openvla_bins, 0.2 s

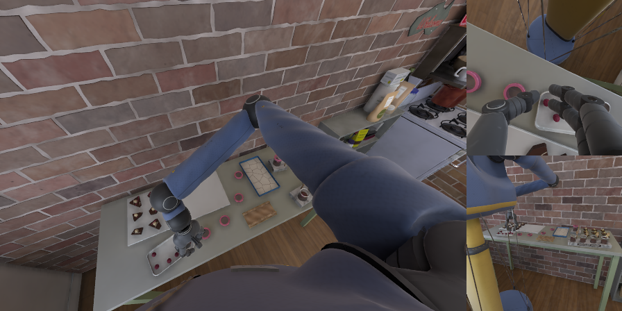R -178 394 726, 2 72 70, -70 51 -51, 15, tips 0 -20 177, 15 17 178, -15 18 178. Base. Camera 882, 0 -65 -76

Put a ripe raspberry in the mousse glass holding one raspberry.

94 143 120 130 130 127 25 128 128 128 128 128 128 128 128 128 128 128 128
